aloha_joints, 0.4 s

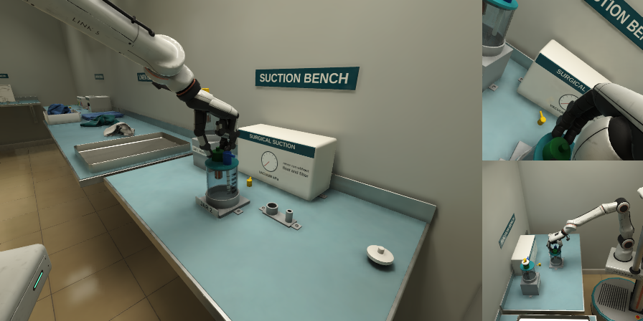R joints -27 8 108 -26 29 19, 622 276 182, 6 1 -100, 96 26 7, 32, tips 21 39 176, 34 90 177, 8 93 177, -14 61 80, -31 59 73. Torso joints 461. Base. Camera 423 -357 393, 38 86 -35, 91 -40 1
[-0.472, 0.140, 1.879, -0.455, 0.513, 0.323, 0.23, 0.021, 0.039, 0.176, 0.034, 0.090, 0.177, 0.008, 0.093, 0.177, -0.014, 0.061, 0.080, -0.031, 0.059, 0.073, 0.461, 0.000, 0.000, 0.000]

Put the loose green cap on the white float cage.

[-0.472, 0.168, 1.912, -0.484, 0.451, 0.387, 0.11, 0.025, 0.080, 0.161, 0.031, 0.071, 0.171, 0.008, 0.073, 0.170, -0.014, 0.061, 0.079, -0.030, 0.058, 0.073, 0.460, 0.000, 0.000, 0.000]
